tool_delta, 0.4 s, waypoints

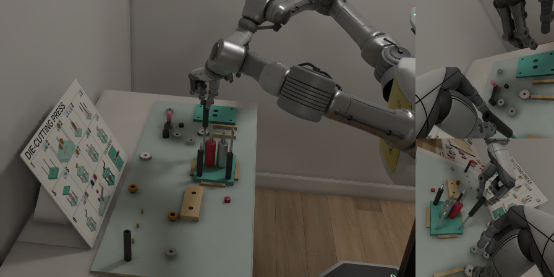R 123 726 1614, -1 100 0, -71 0 -71, 29, tips 15 28 135, 25 73 136, 7 74 135, -11 44 71. L 32 749 1457, 0 100 6, 56 5 -82, 4, tips 16 -36 134, 17 -64 136, 7 -48 68, -11 -46 61. Base. Camera 958, 3 51 86, 100 -5 0

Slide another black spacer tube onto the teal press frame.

R500500500500500500501t499500500m500499500r500500500 L499503550500500500496t501492498i501508498m500500500r500500500 B500500500
